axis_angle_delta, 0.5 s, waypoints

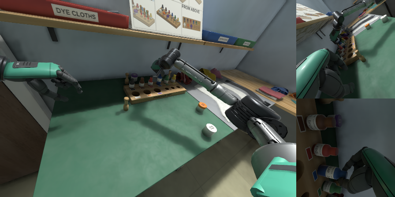R 715 -416 846, 25 -66 -71, 93 36 -1, 6, tips 15 32 124, 16 61 125, 7 45 63, -10 43 56, -22 41 51. L 581 34 867, 5 -43 -90, -11 89 -43, 21, tips 15 -22 124, 15 -71 125, 6 -44 75, -10 -40 66, -22 -39 59. Base. Head -28 20. Camera 246 -44 1107, 64 -44 -62, -44 -88 17

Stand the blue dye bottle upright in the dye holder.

right position: 0.0 0.0 -1.2; gripper: 0.0; thumb: 0.2 1.1 -0.3; index: 0.1 -1.0 -0.3; middle: 0.0 0.0 0.0; ring: 0.0 0.0 0.0; little: 0.1 -0.1 0.0
left position: 0.0 0.0 0.0; rotation: -0.95 0.30 0.07 0.1; gripper: 2.1; thumb: 0.0 -0.1 0.0; index: 0.0 0.0 0.0; middle: 0.0 0.0 0.0; ring: 0.0 0.0 0.0; little: 0.0 0.0 0.0
head: 0.1 0.0
